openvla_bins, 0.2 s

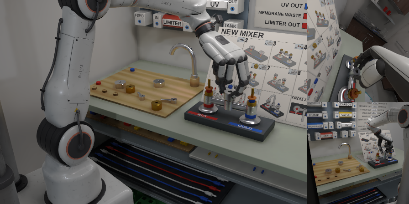R 247 -40 1126, 9 92 38, 63 24 -73, 28, tips 17 42 175, 36 89 177, 8 91 177, -14 58 82, -31 58 74. Base. Camera 587, -4 -90 -43

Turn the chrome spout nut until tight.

128 128 128 128 130 129 24 129 128 128 127 127 128 128 128 128 128 129 127 128 129 127 128 128 128
